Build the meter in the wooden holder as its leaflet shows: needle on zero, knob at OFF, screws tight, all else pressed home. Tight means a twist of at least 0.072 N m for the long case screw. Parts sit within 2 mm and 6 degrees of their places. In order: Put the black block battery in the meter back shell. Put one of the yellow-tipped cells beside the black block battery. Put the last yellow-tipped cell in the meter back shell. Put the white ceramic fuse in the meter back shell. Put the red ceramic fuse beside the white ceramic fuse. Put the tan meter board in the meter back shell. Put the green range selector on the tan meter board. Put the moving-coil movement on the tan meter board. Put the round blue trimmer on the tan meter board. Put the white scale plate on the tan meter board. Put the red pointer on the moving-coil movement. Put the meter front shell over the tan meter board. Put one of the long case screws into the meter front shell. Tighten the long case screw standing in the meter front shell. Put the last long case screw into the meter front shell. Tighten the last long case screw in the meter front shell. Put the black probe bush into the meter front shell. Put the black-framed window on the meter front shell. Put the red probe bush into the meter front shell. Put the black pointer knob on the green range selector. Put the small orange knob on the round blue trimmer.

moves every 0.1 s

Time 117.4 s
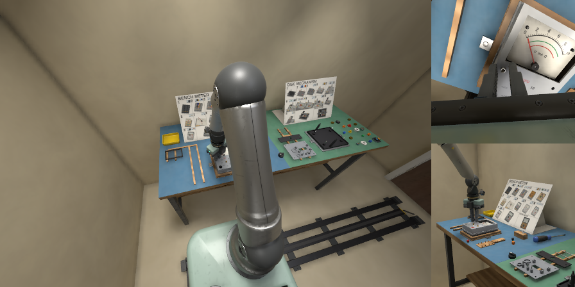C548 R500667370500600500565500576017e509536316 E486548

R500500500500444500500
R500500500500443500500
R500500500500443500500e514501504
R500500500500443500500
R500500499500443500500
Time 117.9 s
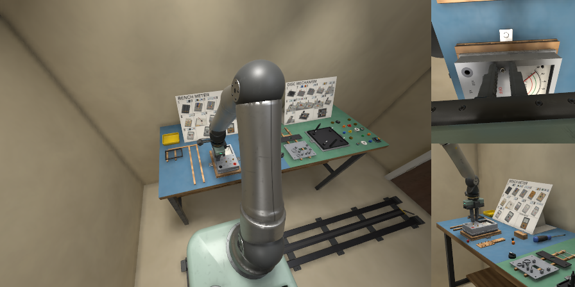C548 R500667370500600500462500592017e519536319 E486548

R501500500500444500500
R500500500500444500500
R500500500500443500500
R500500500500443500500
R500500500500444500500
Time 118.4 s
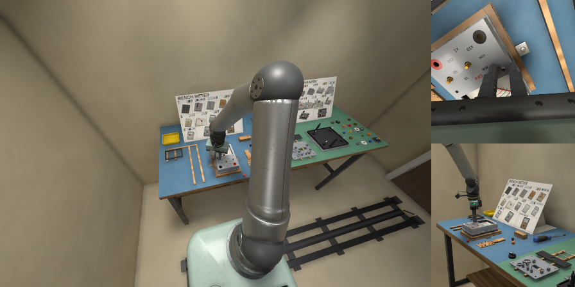C548 R500667370500600500400500508017e529537321 E486548

R500501500500443500500
R500501500500456500500e520506506
R500500500500480500500
hold
hold
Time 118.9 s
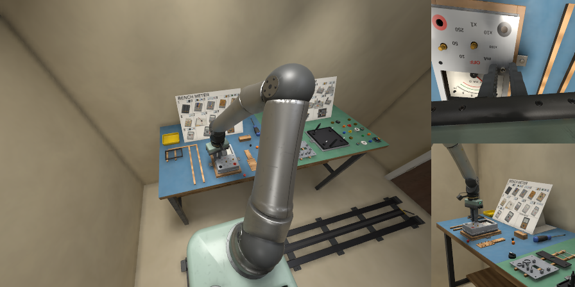C548 R501667370500600500409500459017e536539324 E486548

hold
R500500500500500500483
hold
hold
hold
R500500500500513500500
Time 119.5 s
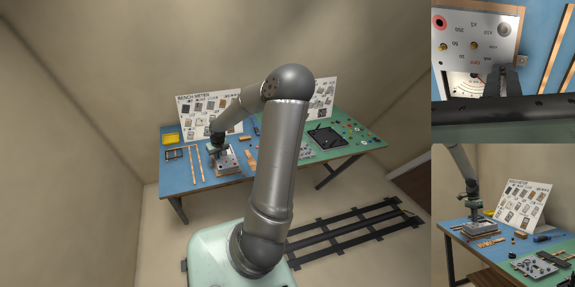C548 R500667370500600500409500459008e536539323 E486548

R500500500500537500500
R500500500500552500500
R500500499500556500500
R500500499500557500500
R500500500500557500500
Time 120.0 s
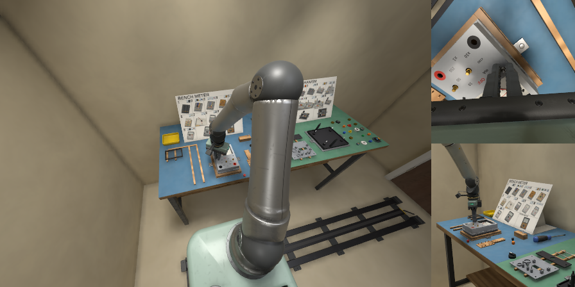C548 R501667370500600500412500548008e528537321 E486548

R500500500500557500500
R500500500500557500500
R500500500500557500500
R499500500500556500500
R499500500500557500500
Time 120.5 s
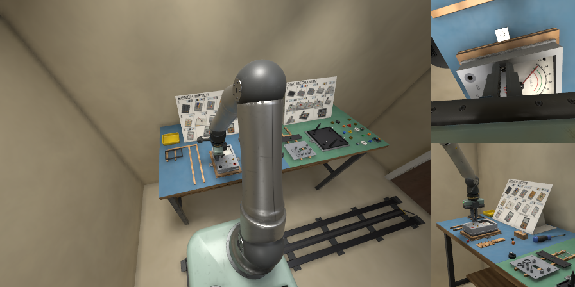C548 R500667370500600500502500600008e518536318 E486548

R500500500500557500500
R500500500500556500500
R500500500500556500500
R500500500500557500500e479501495
R500500500500557500500
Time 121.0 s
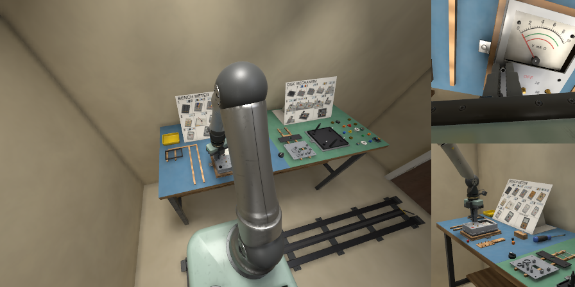C548 R500667370500600500585500553008e508536316 E486548

R500500500500557500500
R500500500500557500500
R500500500500556500500
R500500500500556500500
R500500500500557500500
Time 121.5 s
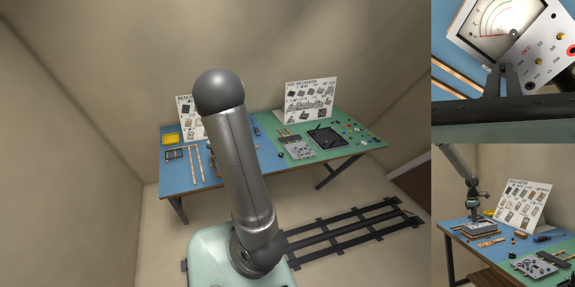C548 R501667370500600500580500439008e498537313 E486548

R500500500500557500500
R500500500500557500500
R500500500500557500500
R500500500500556500500
R500500500500556500500e475511494
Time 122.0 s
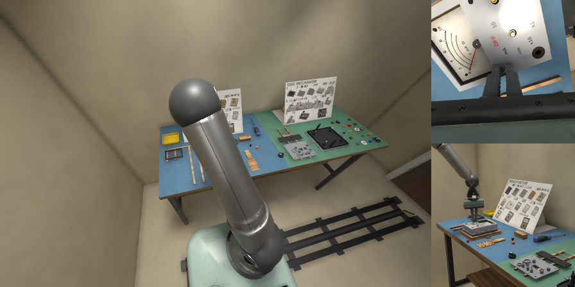C548 R500667370500600500493500400008e487541311 E486548

R500500500500557500500
R500500500500557500500
R500500500500557500500
R500500500499557500500
R500500500500543500500
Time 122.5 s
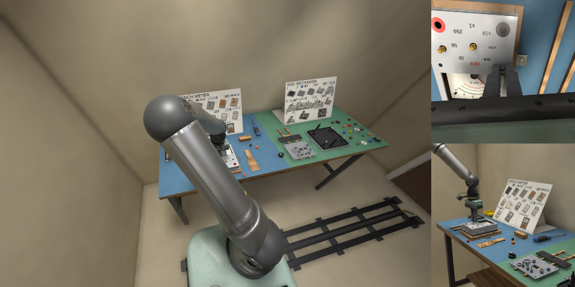C548 R501667370499600500404499472008e474548308 E486548

R500500500500520499500
hold
hold
R500500500500499500510
R500500500500500500509
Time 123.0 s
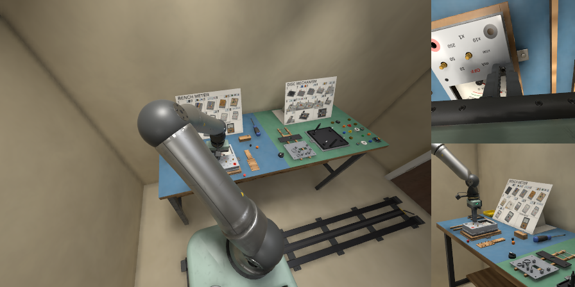C548 R500667370500600500401500489018e472549307 E486548

R500500500500500500500
hold
R500500500500496500500
R500500500500476500500
R500500500500454500500
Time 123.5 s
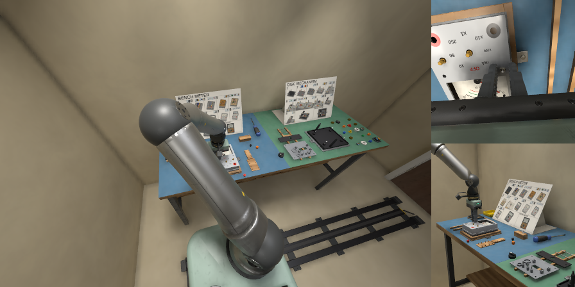C548 R500667370500600500404500473017e474548308 E486548

R500500500500444500500
R500500500500443500500
R500500500500443500500
R500500500500443500500
R500500499500443500500
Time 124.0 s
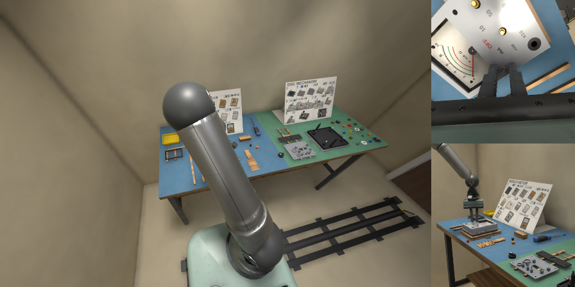C548 R500667370500600500479500402017e487541311 E486548

R501500499500443500500
R501499500500444500500e518494505
R500499501500444500500
R499500500499443500500
R500500500499443500500
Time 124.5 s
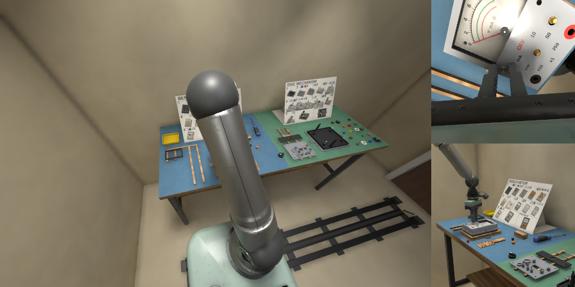C548 R500667370500600500570500429017e498538313 E486548

R500500500500443500500
R500500500500443500500
R500500500500444500500
R500500500500444500500
R500500500500443500500
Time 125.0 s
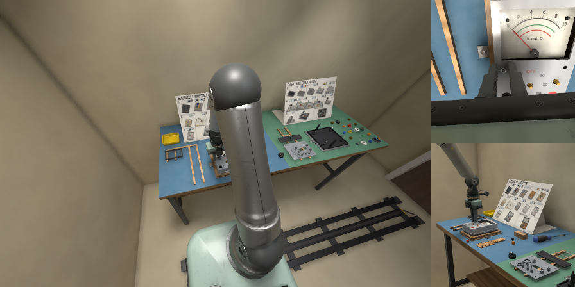C548 R500667370500600500592500540017e508536316 E486548

R500500500500443500500
R500500500500444500500
R500500500499443500500
R500500500499443500500e515501504
R501500500500443500500
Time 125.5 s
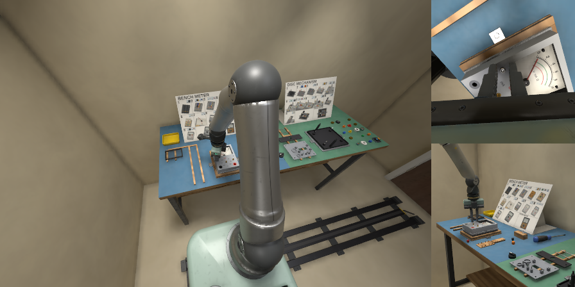C548 R500667370500600500516500599017e518536319 E486548

R500500499500443500500
R500500500500444500500
R500500500500444501500
R500500500500443501500
R500500500500443500500
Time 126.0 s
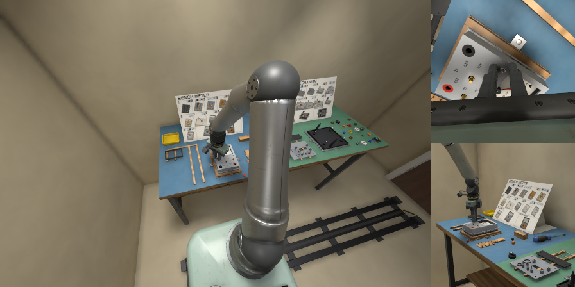C548 R500667370500600500413500550017e528537321 E486548

R500500500500443500500
R500500500500443500500
R500500500500448500500
R500500500500468500500
hold
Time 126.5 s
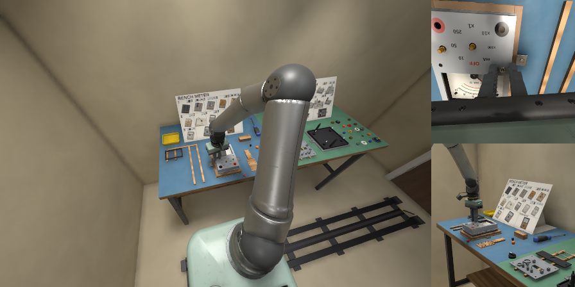C548 R500667370500600500408500460017e537539324 E486548

hold
hold
R500500500500500500483
hold
hold
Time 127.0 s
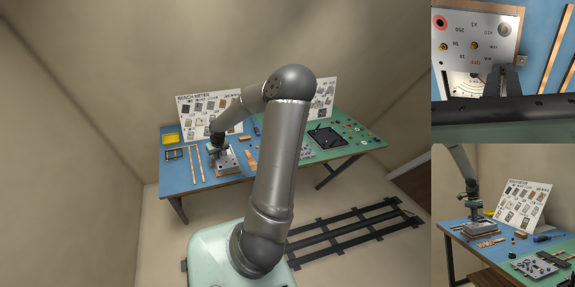C548 R500667370500600500409500459008e537539324 E486548

hold
R500500500500513501500
R500500500500537500500
R500500500500552500500
R500500500500556500500
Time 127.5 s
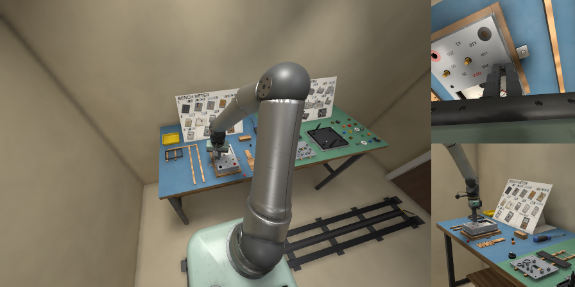C548 R501667370500600500400500505008e533538322 E486548

R500500500500557500500
R500500500500557500500
R500500500500557500500
R500500500500557500500
R500500500500557500500
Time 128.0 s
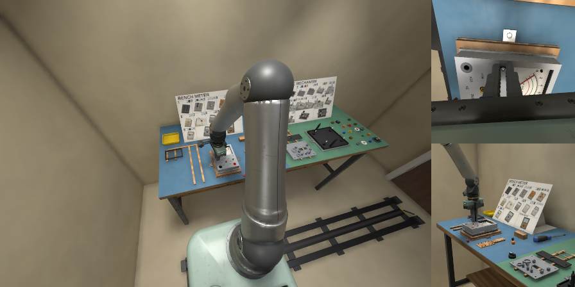C548 R501667370500600500470500596008e523536320 E486548

R500500500500556500500
R500500500499556500500
R500500500499557500500
R500500500500557499500
R500500500500557499500
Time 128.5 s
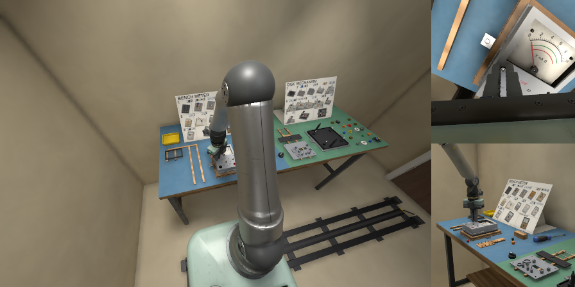C548 R501667370500600500571500570008e514536317 E486548

R500500500500557500500
R500500500500556500500e480502495
R500500500500556500500
R500500500500557500500
R500500500500557500500
